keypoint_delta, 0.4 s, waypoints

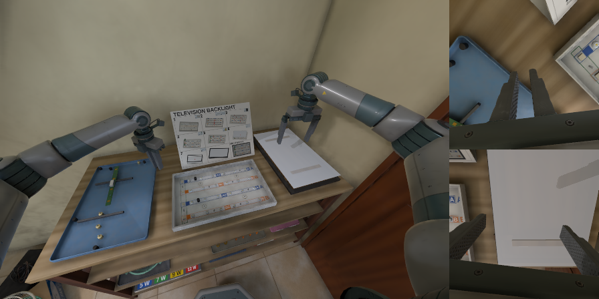R 328 436 570, 0 100 0, 99 0 14, 128. L -320 533 491, 0 100 0, 92 -1 -40, 19. Base. Camera 610, 0 66 75, 100 0 0

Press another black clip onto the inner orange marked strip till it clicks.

R500500500500500500500500500 L381513583501500521495499481 B500500500
